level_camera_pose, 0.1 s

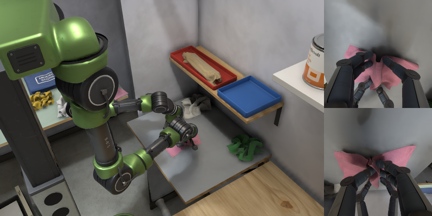R 22 1069 1016, -22 90 38, -86 0 -51, 0, tips 0 -11 144, 12 4 145, -12 5 144. L -7 1069 1085, 0 100 0, 85 0 52, 22, tips 0 20 145, 12 -19 146, -12 -18 146. Base. Camera 1997, -4 64 77, 100 7 0
R506767504478590538414500449000t500500500i500500500m500500500 L498767521500600500585500552022t500500500i500500500m500500500 B500500500

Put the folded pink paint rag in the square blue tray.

Rt500513494i500489495m500495498 L498767521500600500585500552014t500496500i500504500m500504500
